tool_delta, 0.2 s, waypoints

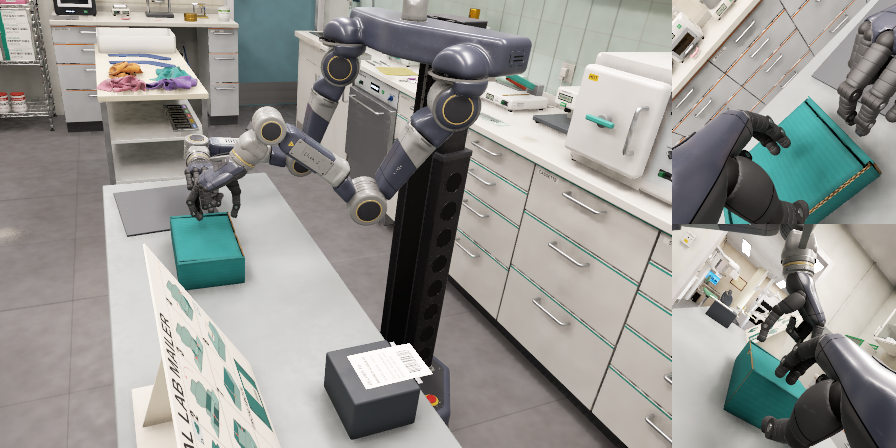R -267 590 1215, 21 70 -69, 21 -72 -66, 44, tips 15 17 125, 24 76 126, 6 76 125, -10 40 66, -21 39 59. L -231 555 1104, 0 100 0, 98 0 19, 60, tips 15 -10 124, 24 -84 125, 6 -85 126, -10 -40 66, -22 -39 60. Base. Camera 1519, 3 46 89, 100 -7 0

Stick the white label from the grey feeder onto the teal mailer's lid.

R493503507500500500501t500500500i500500500m500500500r500500501l500500500 L472528483501500500480t500488500i500512500m500512500r500500500l500500500 B500500500
